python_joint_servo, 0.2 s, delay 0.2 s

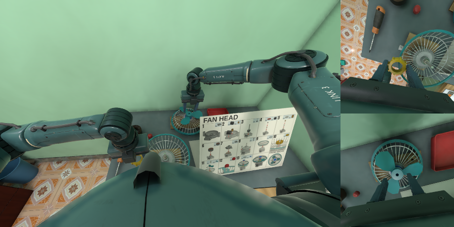R joints 93 29 -117 75 -80 67 -132, 543 -188 902, 0 -1 -100, -7 -100 1, 52. L joints 66 34 -82 133 72 -99 98, 283 89 949, 0 0 -100, 3 -100 0, 50. Torso joints 445. Base. Head -8 48. Camera 107 -11 1371, 66 -9 -74, -14 -99 0
right.servo_j([1.631, 0.503, -2.043, 1.317, -1.404, 1.163, -2.299])
right.gripper.move(0.052)
left.servo_j([1.156, 0.595, -1.426, 2.325, 1.257, -1.732, 1.711])
left.gripper.move(0.050)
torso.move(0.445)
base.move(0.000, 0.000, 0.000)
head.move(-0.141, 0.836)

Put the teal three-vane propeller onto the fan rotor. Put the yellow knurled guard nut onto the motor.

right.servo_j([1.630, 0.503, -2.043, 1.318, -1.406, 1.162, -2.298])
left.servo_j([1.233, 0.383, -1.454, 2.191, 1.307, -1.736, 2.310])
left.gripper.move(0.040)
